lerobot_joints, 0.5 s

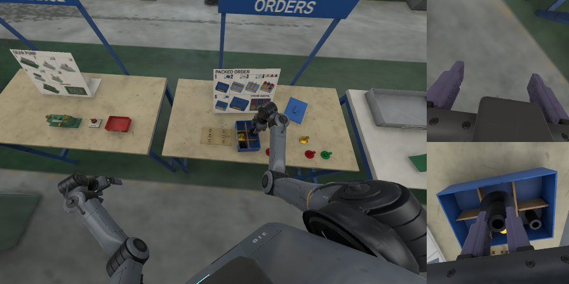R joints 10 1 42 87 -49 -98 -56, 412 -453 130, 0 0 -100, -88 47 0, 25. L joints 21 7 21 71 -14 -93 -8, 528 418 135, 0 0 -100, 0 -100 0, 94. Torso joints 638. Base. Camera 208 -28 925, 31 -18 -93, -51 -86 0
{"right_j1.pos": 10.2, "right_j2.pos": 0.8, "right_j3.pos": 42.2, "right_j4.pos": 87.5, "right_j5.pos": -48.5, "right_j6.pos": -98.2, "right_j7.pos": -55.7, "right_grip.pos": 27, "left_j1.pos": 20.8, "left_j2.pos": 7.5, "left_j3.pos": 20.6, "left_j4.pos": 70.6, "left_j5.pos": -13.5, "left_j6.pos": -92.8, "left_j7.pos": -8.3, "left_grip.pos": 100, "t1.pos": 637.5, "forward.pos": 0.0, "left.pos": 0.0, "turn_left.pos": 0.0}

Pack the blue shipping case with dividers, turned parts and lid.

{"right_j1.pos": 6.6, "right_j2.pos": 7.4, "right_j3.pos": 34.0, "right_j4.pos": 78.1, "right_j5.pos": -44.9, "right_j6.pos": -86.6, "right_j7.pos": -51.8, "right_grip.pos": 0, "left_j1.pos": 20.9, "left_j2.pos": 7.5, "left_j3.pos": 20.6, "left_j4.pos": 70.6, "left_j5.pos": -13.5, "left_j6.pos": -92.7, "left_j7.pos": -8.3, "left_grip.pos": 100, "t1.pos": 637.6, "forward.pos": 0.0, "left.pos": 0.0, "turn_left.pos": 0.0}
